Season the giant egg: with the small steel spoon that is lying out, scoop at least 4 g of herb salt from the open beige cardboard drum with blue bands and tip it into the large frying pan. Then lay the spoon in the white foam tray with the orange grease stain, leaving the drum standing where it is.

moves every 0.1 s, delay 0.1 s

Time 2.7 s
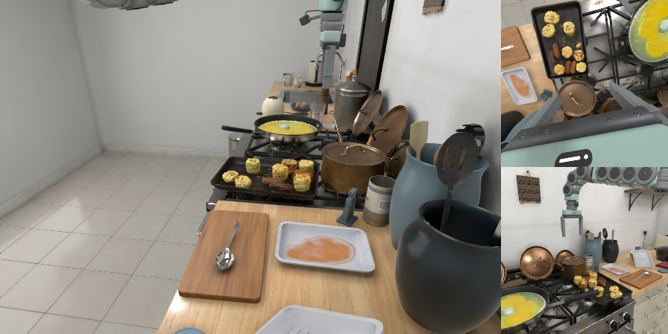C525 R558543495500600500514500599110e505464483

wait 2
R501501499499500500500
R503503496498500499500
R505504493497501498500
R506506490495501497500
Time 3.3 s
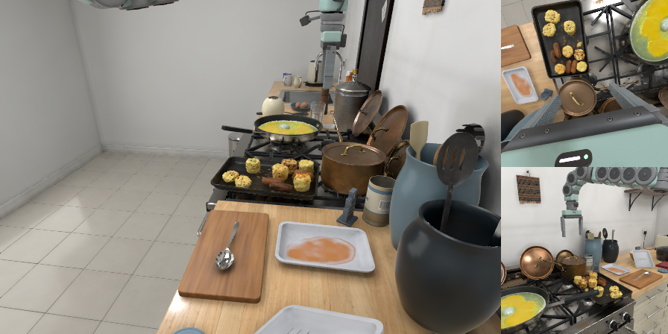C525 R559543494501600499514501599110e505464483

R508508488494502497500
R509509487493502496500
R511508485492502495500
R511510485491502494500
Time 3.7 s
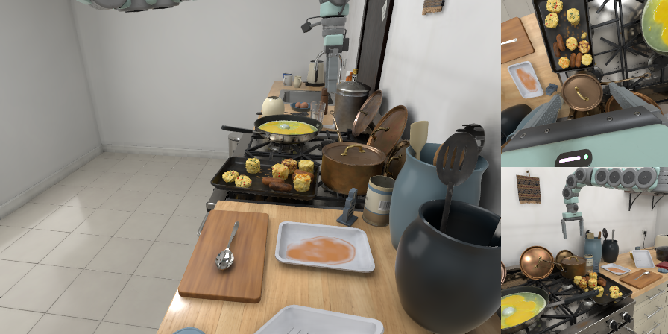C525 R562546489505599490517509598110e505469484

R513510484491502493500
R512512484490502493500e496530505
R512512484490502492500e495534505
R512511484490502491500e492532505
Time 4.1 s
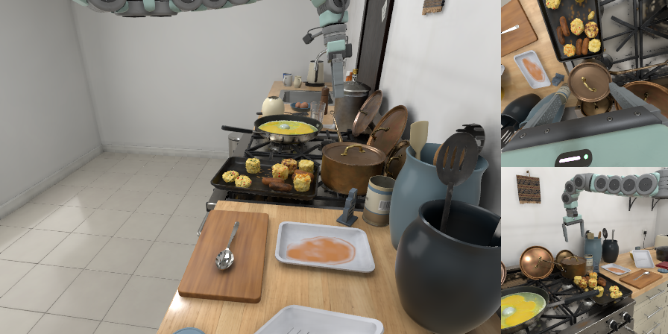C525 R567551483514596476521520596110e504478487

R511511486490502490500e489534506
R508513485491503490500e488537504
R506512488492503489500e486539505
R504512488492503489500e484539503
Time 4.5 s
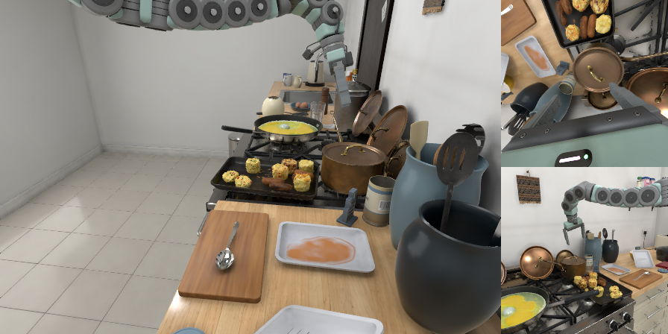C525 R572555476525589463528530591110e500491489

R501512491493503489500e481539502
R498512491494504489500e479538502
R494513491496504488500e479539500
R491512490497505488500
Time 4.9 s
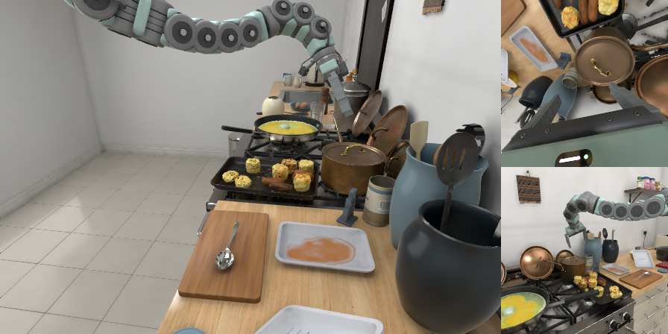C525 R572561472537580453538534586110e493507490

R487512488498506489500
R484511487499507489500
R480511483501508489500
R475511481502509490500e469529497
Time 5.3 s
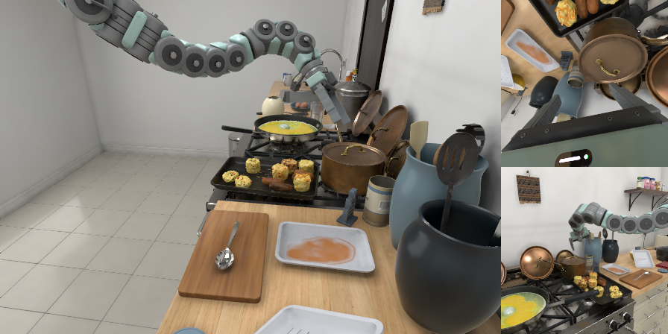C525 R567565467545572447551528581110e482523489

R472511478502511491500e469524499
R469511474502513491500e469522498
R466510469502514491500e469521497
R462510466503514492500e470518496
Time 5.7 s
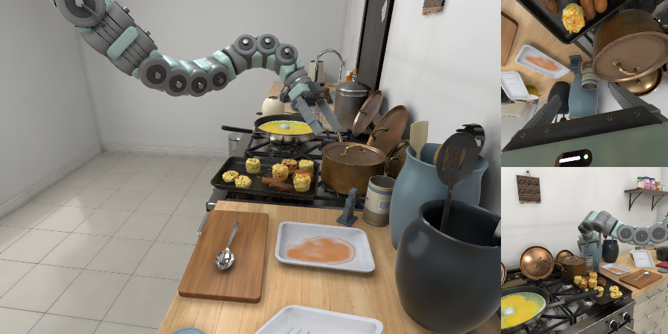C525 R555570457546567442567517573110e469534488

R459511463503515494500e471516495
R456510461503517495500e473513495
R454510459502518495500e474511495
R452511459502518496500e474509495
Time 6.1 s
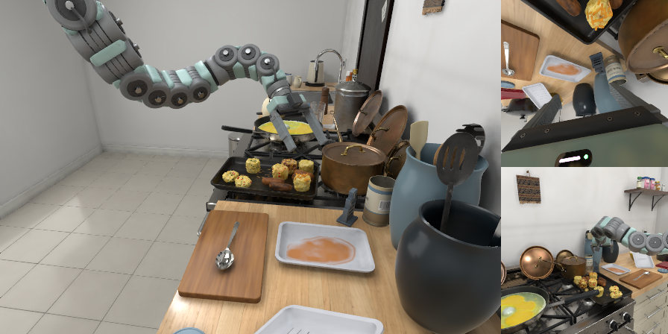C525 R537575441539566436583505556110e455542486

R449510458501518497500e476507495
R448510459500518498500e478506496
R447508462500518499500e480504496
R447508464500517500500e482504495
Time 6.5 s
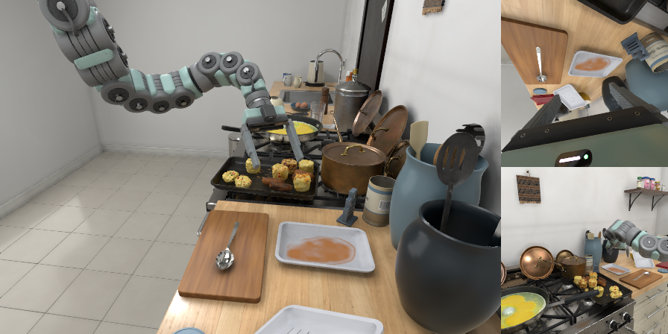C525 R515579423525566430594499533110e444545483

R449507467500516500500e484502496
R451505470499515500500e486502496
R454505475499514501500e487502496
R458503478498513501500e490502496
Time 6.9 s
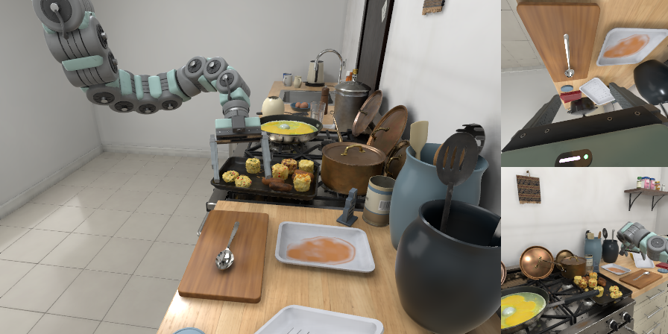C525 R492582408509566426600498510110e436546482

R463502481498511501500e492501497
R468503485499509502500e493500498
R474502489499508501500e495500498
R481500492499506501500e497500498
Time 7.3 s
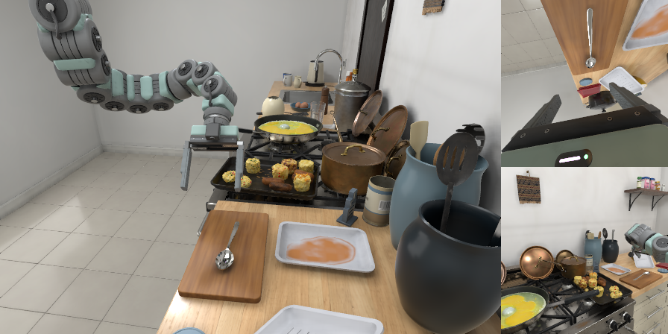C525 R475584399495565424600499493110e431546480

R487500495499504501500e498500499
R494500497e499501499
R498500499
hold
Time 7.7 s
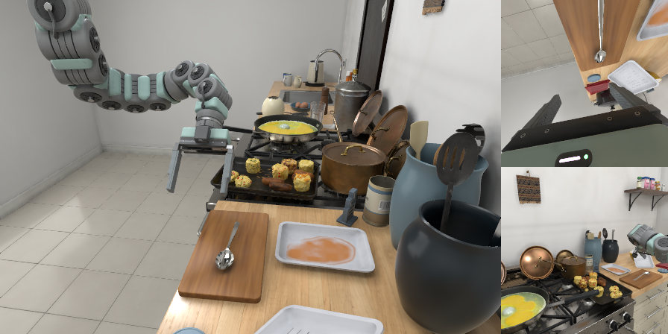C525 R469584396490564424599500487110e430546480

hold
B501502500
B506511500
B514525500
R501500502 B521537500
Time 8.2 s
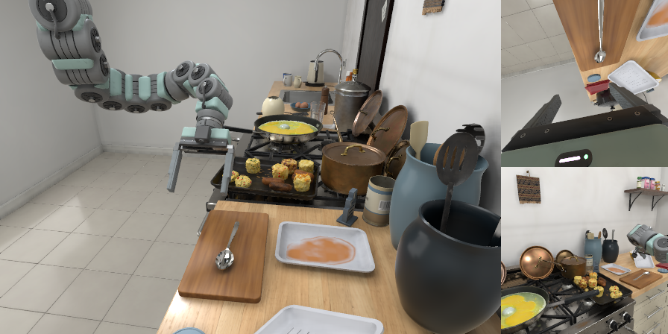C525 R470584397490564424599500487110e431546481

B525543500
B525544500
B522540500
B517531500
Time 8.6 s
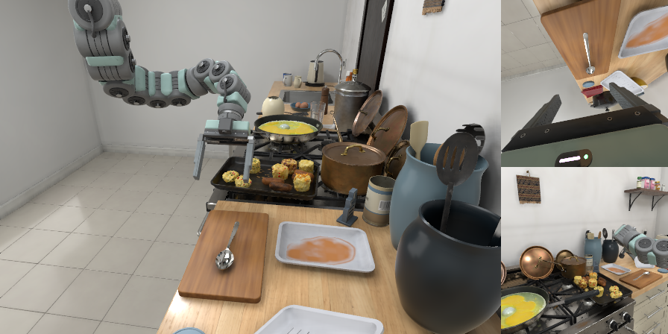C525 R483584414490564424599500487110e444546498

B509518500
hold
hold
hold
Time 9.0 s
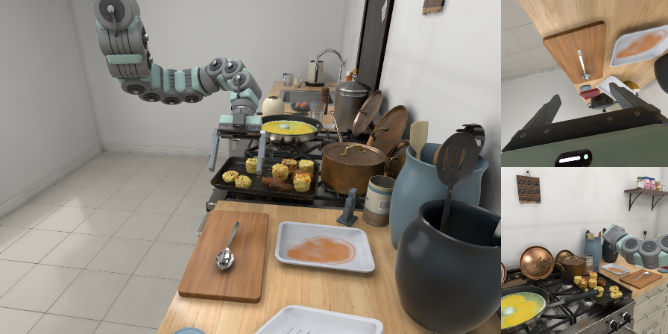C525 R489584423490564424599500487110e450546506

hold
hold
hold
R500502500
R500508500e500508500
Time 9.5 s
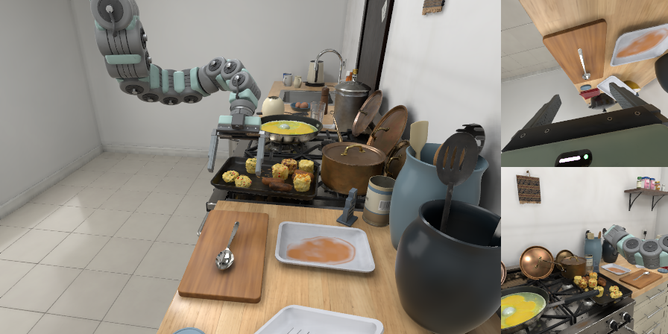C525 R489584422490564424599500487110e449546506

R500516500e500516500
R500522500e500522500
R500526500e499524499
R500526500e499523499
